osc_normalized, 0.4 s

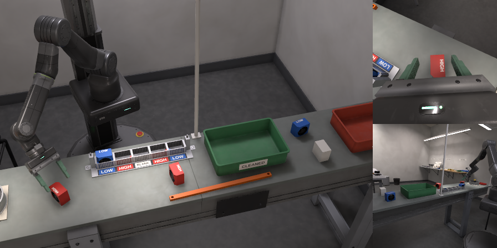R 543 -376 841, 64 22 -74, 32 -95 -1, 76. Base. Camera 1651 -447 2097, -63 35 -69, 49 87 -1

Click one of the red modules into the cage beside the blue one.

[0.009, -0.024, -0.052, 0.001, 0.013, -0.049, -0.39, 0.000, 0.000, 0.000]
